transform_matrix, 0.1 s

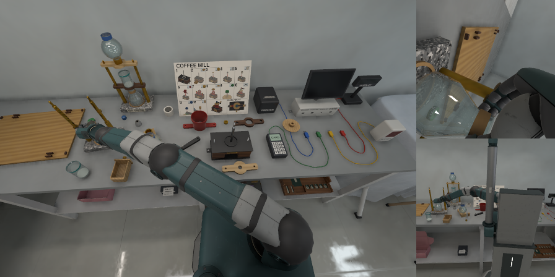R 481 779 140, 83 36 -43, -40 92 0, 33, tips 16 22 124, 20 70 125, 4 70 125. Base. Head 4 56. Camera 11 179 789, 56 4 -83, 7 -100 0
matrix: -0.394 -0.401 0.827 0.481 -0.174 0.916 0.361 0.779 -0.902 -0.002 -0.431 0.140; gripper: 0.033; thumb: 0.016 0.022 0.124; index: 0.020 0.070 0.125; middle: 0.004 0.070 0.125
base: 0.000 0.000 0.000
head: 0.071 0.977

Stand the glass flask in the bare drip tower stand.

matrix: -0.386 -0.401 0.831 0.480 -0.174 0.916 0.361 0.778 -0.906 -0.005 -0.424 0.138; gripper: 0.019; thumb: 0.018 0.050 0.115; index: 0.020 0.051 0.119; middle: 0.004 0.060 0.122
base: 0.000 0.000 0.001
